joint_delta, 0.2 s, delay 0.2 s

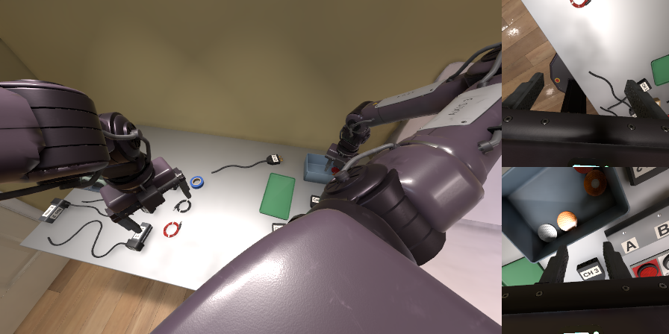R joints 28 114 -78 97 -40 15 164, 199 -629 893, 0 0 -100, -99 -17 0, 47. L joints 154 -3 -130 112 -26 45 -152, 375 -38 1121, 0 0 -100, 0 -100 0, 110. Torso joints 788. Base. Camera 109 -57 1494, 45 -43 -78, -69 -72 0

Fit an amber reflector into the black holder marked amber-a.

R490438574412427513483500 L501502501503500499501500 B500500500
